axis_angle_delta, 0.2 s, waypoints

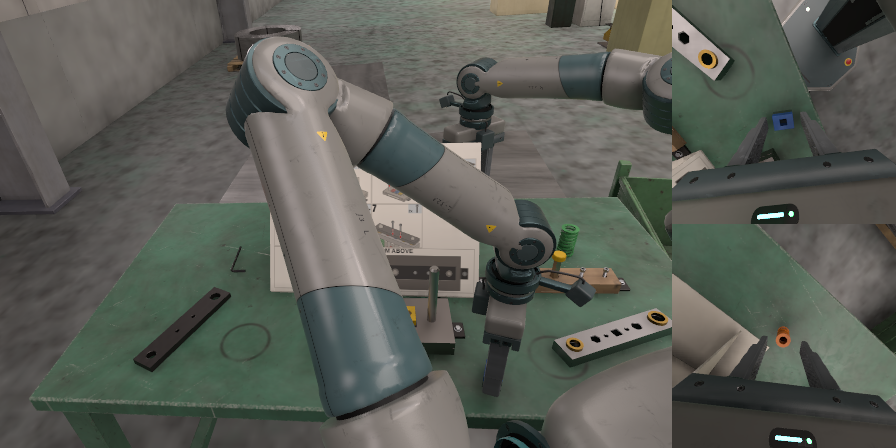R 749 -156 960, 0 0 -100, 18 -98 0, 61. L 339 14 888, 0 1 -100, -80 60 0, 61. Base. Camera -66 335 1485, 82 -18 -54, -25 -97 -7

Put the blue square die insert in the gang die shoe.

right position: 0.0 0.0 0.0
left position: 0.0 0.0 -0.2; rotation: -0.21 -0.95 -0.21 0.1
base: 0.0 0.0 0.0
